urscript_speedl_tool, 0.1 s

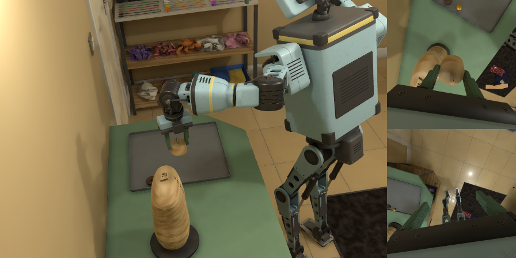R 236 844 2088, 0 100 0, 79 0 61, 110. L -132 994 1204, 1 100 1, 95 -1 33, 54. Base. Camera 1395, -5 61 79, 100 8 0

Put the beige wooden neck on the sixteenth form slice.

speedl(in_tool([0.000, 0.000, 0.000, 0.00, 0.00, 0.00]), a=5) # right
rq_move(0) # right
speedl(in_tool([-0.184, -0.127, -0.035, -0.02, 0.01, 0.75]), a=5) # left
rq_move(153) # left
set_base([0.000, 0.000, 0.00])
